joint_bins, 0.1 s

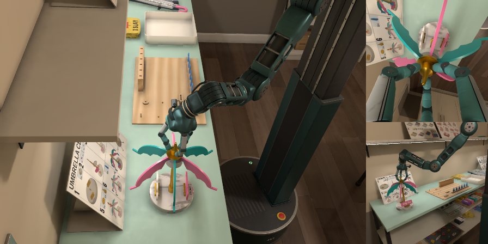R joints -28 38 82 -32 -88 -123, 600 216 279, 15 14 -98, -83 55 -5, 30, tips 0 -24 152, 20 11 151, -19 11 152. Torso joints 833. Base. Camera 881 903 1183, -27 -63 -72, -94 32 7

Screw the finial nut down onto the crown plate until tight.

135 128 129 157 137 91 52 128 128 128 128 128 128 128 128 128 128 128 128 128
